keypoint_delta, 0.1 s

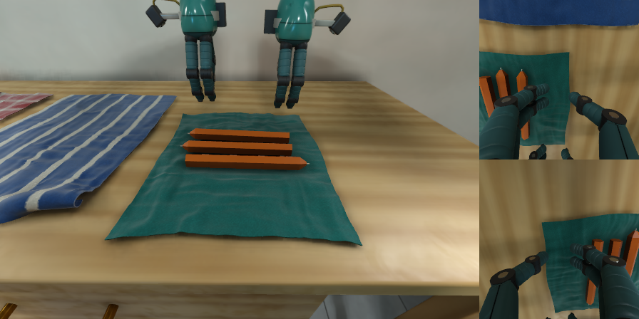R 85 133 375, -1 100 0, -5 -1 -100, 32, tips 0 -25 145, 12 24 146, -12 24 146. L -63 124 388, 1 100 0, 6 0 100, 29, tips 0 23 145, 12 -23 147, -12 -23 146. Base. Head 0 38. Camera 973, 0 61 79, 100 0 0

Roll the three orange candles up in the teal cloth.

R500505502500500496500500504t500501500i500499500m500499500 L500507498500500496500500505t500500500i500500500m500500500 B500500500
